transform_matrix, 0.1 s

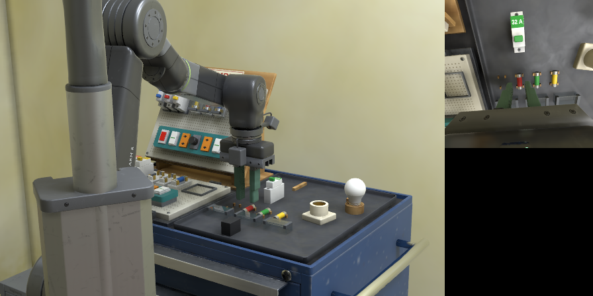R 363 -418 43, 0 0 -100, -84 -54 0, 24. Base. Camera -986 140 547, 90 -34 -26, -36 -93 -2
matrix: 0.543 -0.840 0.003 0.363 -0.840 -0.543 0.000 -0.418 0.002 -0.003 -1.000 0.043; gripper: 0.024
base: 0.000 0.000 0.000

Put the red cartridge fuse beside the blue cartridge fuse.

matrix: 0.543 -0.840 0.001 0.361 -0.840 -0.543 -0.002 -0.419 0.003 0.001 -1.000 0.039
